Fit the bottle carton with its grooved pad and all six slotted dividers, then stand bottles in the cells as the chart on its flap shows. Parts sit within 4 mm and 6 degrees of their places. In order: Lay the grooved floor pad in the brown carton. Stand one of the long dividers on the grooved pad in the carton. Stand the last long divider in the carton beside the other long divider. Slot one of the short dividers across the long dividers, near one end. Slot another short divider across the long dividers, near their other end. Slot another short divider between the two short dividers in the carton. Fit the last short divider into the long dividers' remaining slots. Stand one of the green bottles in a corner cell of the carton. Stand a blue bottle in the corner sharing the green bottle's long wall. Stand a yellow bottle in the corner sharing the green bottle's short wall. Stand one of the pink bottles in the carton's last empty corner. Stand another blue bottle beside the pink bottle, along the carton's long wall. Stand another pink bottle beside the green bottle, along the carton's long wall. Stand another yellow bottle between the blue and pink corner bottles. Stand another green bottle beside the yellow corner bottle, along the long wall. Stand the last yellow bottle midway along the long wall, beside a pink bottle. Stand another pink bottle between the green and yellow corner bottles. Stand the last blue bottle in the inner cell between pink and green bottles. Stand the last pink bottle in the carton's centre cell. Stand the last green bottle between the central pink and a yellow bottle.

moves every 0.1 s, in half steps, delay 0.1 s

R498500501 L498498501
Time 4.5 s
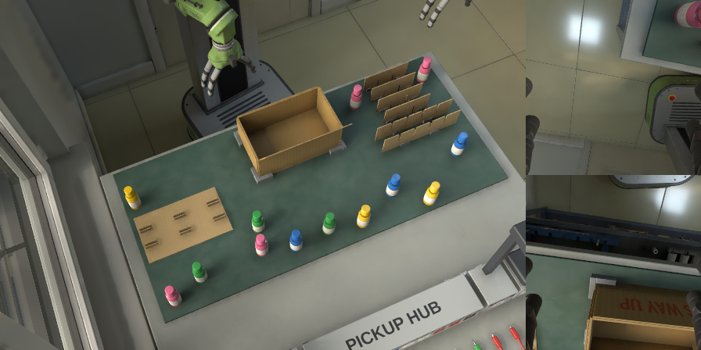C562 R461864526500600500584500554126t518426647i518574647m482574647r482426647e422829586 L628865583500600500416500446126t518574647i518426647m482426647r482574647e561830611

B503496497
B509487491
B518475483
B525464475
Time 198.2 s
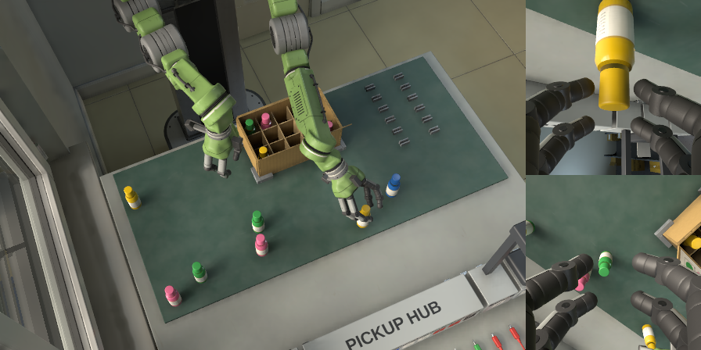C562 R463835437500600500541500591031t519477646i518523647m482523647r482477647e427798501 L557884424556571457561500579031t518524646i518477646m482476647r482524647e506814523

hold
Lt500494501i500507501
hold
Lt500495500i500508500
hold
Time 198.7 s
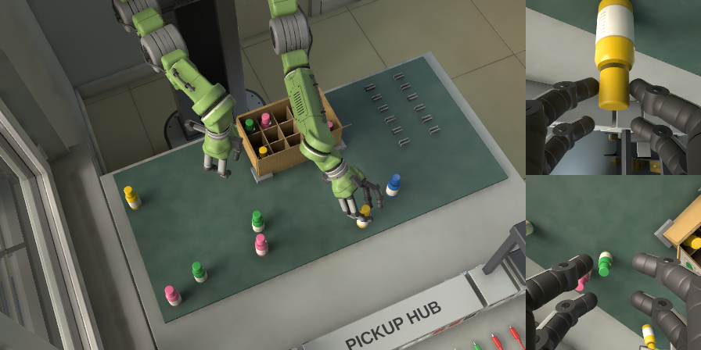C562 R463835437500600500541500591031t519477646i518523647m482523647r482477647e427798501 L557884424556571457561500579022t519519647i518481647m482476647r482524647e506814522

Lt500498499i500507498
Lt500497498i500509497
Lt500495497i500511496
Lt500494497i500512496
Lt500492497i500512496
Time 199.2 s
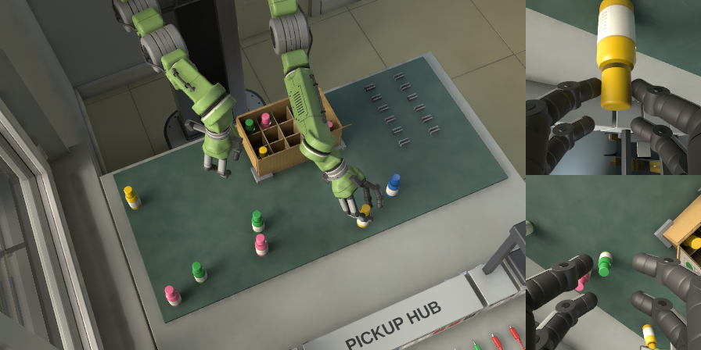C562 R463835437500600500541500591031t519477646i518523647m482523647r482477647e427798501 L557884424556571457561500579019t519520647i518484647m482476647r482524647e506814522

Lt500490498
hold
hold
L497486503
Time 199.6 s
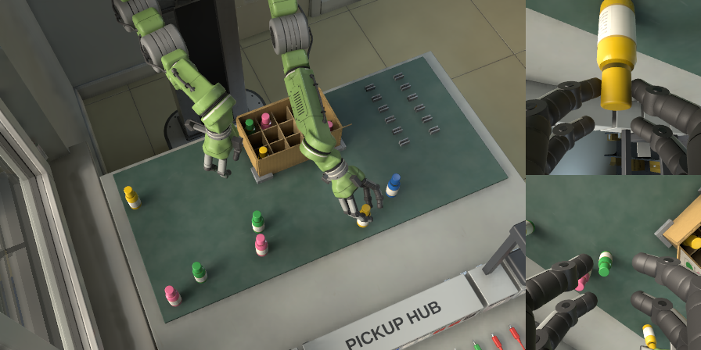C562 R463835437500600500541500591031t519477646i518523647m482523647r482477647e427798501 L557884424556571457561500579018t519519647i518485647m482476647r482524647e506814522

L497474503500498500500
L500452504498494501500
L500434506500490500500
L501420513499486498500
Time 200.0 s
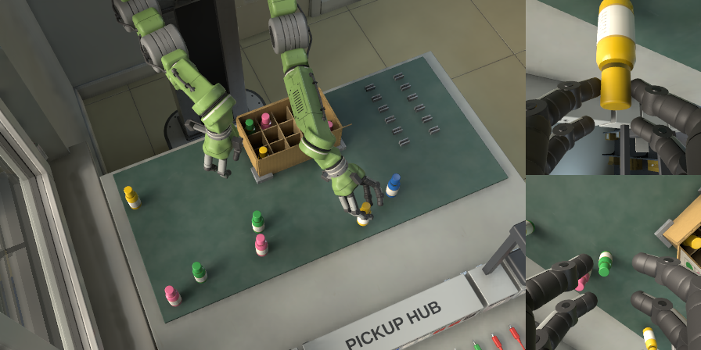C562 R463835437500600500541500591031t519477646i518523647m482523647r482477647e427798501 L557879424557571458559500580018t519519647i518484647m482476647r482524647e505815524

L503418525499482498500
L511426549499476498500
L520438572499472498500
L526450586499472498500
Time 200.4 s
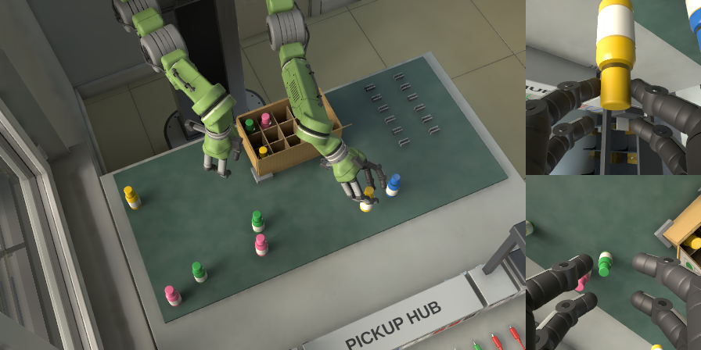C562 R463835437500600500541500591031t519477646i518523647m482523647r482477647e427798501 L559862430562570465548500587018t519519647i518484647m482476647r482524647e503816528

L527460593499474498500
L521468595500472496500
L515472597500470496500
L505476597501468497500
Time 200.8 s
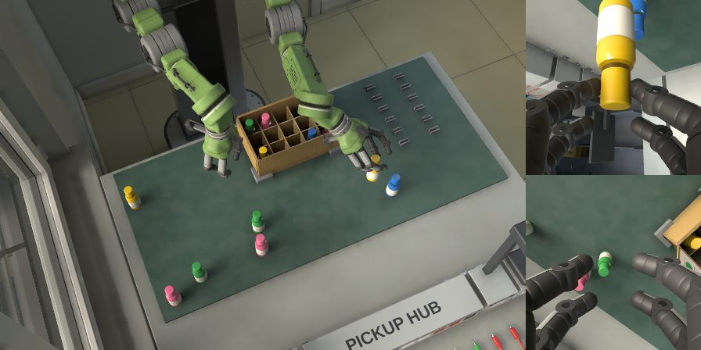C562 R463834437500600500541500591031t519477646i518523647m482523647r482477647e427798501 L563853449569569477530501595018t519519647i518484647m482476647r482524647e502821538

L495482599501466497500
L484488599500464496500
L473492599502462495500
L462496593503464497500
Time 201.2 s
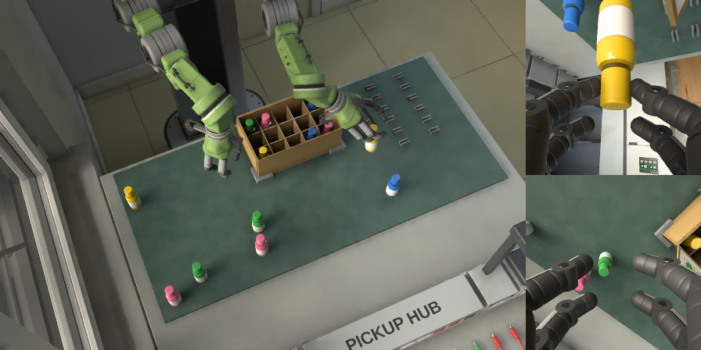C562 R463835437500600500541500591031t519477646i518523647m482523647r482477647e427798501 L562849471574567494507501600018t519519647i518484647m482476647r482524647e500825548

L452500589501466497500
L440502582501468497500
L430504573503470497500
L424506563504472499500
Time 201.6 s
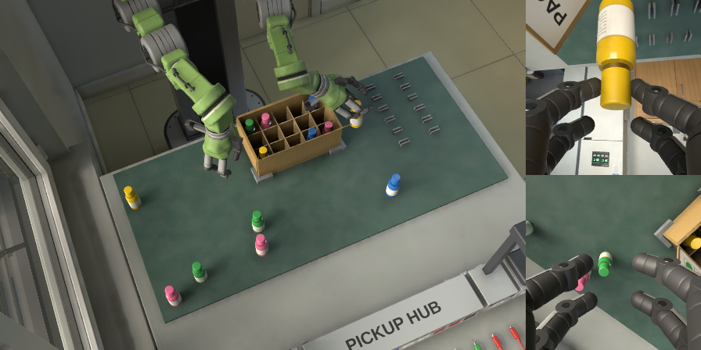C562 R463835437500600500541500591031t519477646i518523647m482523647r482477647e427798501 L552848490574566512483501599018t519519647i518484647m482476647r482524647e495827557

L421508556502476499500
L429510544502480499500
L443508534502484499500
L460506525502488499500
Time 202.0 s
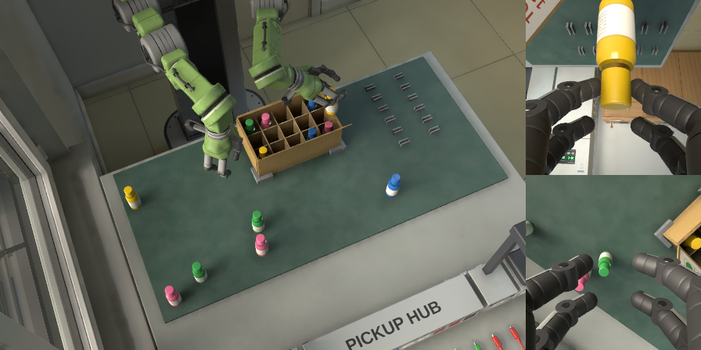C562 R463835437500600500541500591031t519477646i518523647m482523647r482477647e427798501 L535850502572565525467501594018t519519647i518484647m482476647r482524647e491824562

L476504516
L489502511502496499500
hold
hold
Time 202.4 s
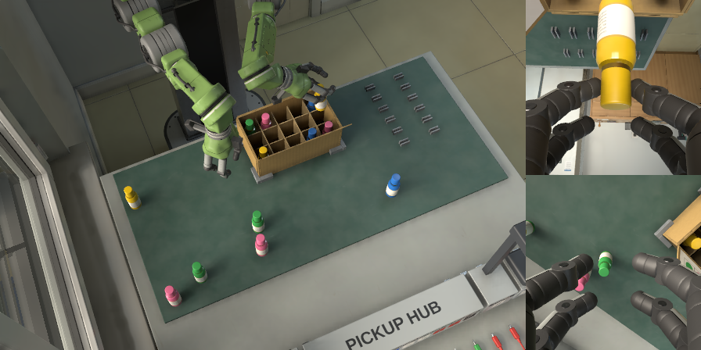C562 R463834437500600500541500591031t519477646i518523647m482523647r482477647e427798501 L529851505571564529462500592018t519519647i518484647m482476647r482524647e490818564

hold
hold
hold
L498500501
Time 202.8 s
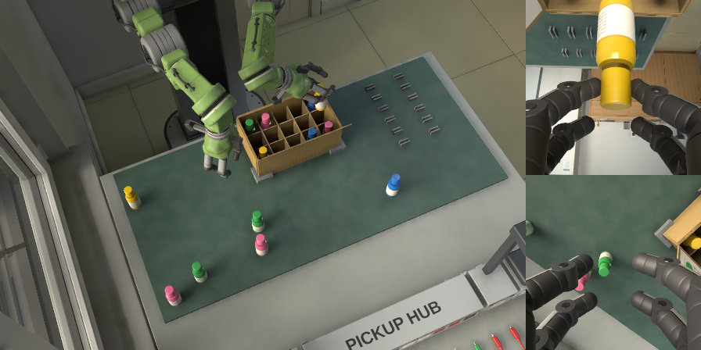C562 R463835437500600500541500591031t519477646i518523647m482523647r482477647e427798501 L529851505571564530461500592018t519519647i518484647m482476647r482524647e490818564

hold
hold
hold
L500516500e499502498
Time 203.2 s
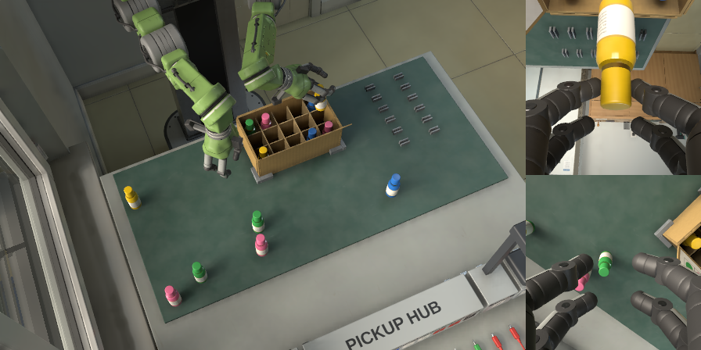C562 R463835437500600500541500591031t519477646i518523647m482523647r482477647e427798501 L529851505571564530461500592018t519519647i518484647m482476647r482524647e490818563

Re501498497 L500536500e501514497
L500554500
L501564502
L499570503500502500500
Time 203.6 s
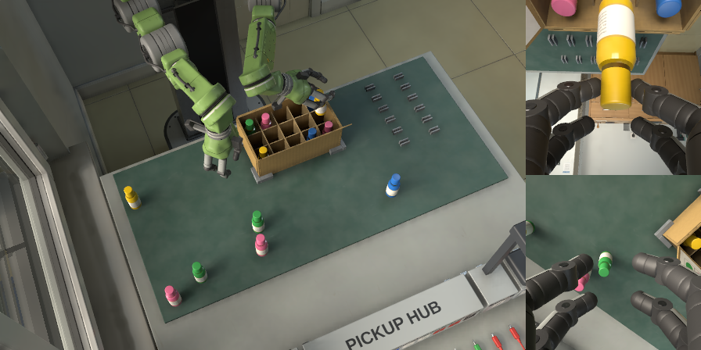C562 R463835437499600500541500591031t519477646i518523647m482523647r482477647e427798501 L529859505571564530461500592018t519519647i518484647m482476647r482524647e490821563

L499572503
L499568503
L499564503e500518496
L498546501
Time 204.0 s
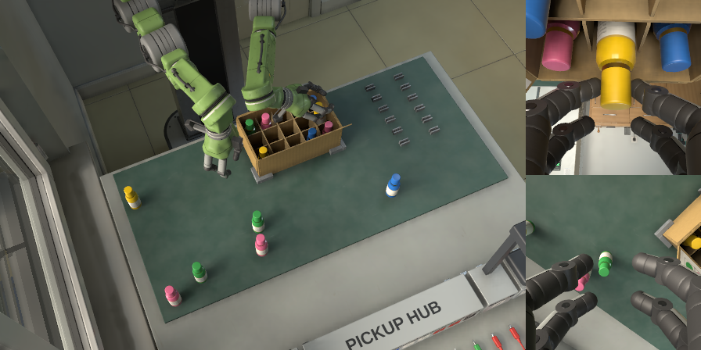C562 R463835437500600500541500591031t519477646i518523647m482523647r482477647e427798501 L529874505571564530461499592018t519519647i518484647m482476647r482524647e490830563

L499528503
L499514503
hold
L497502503500500500500
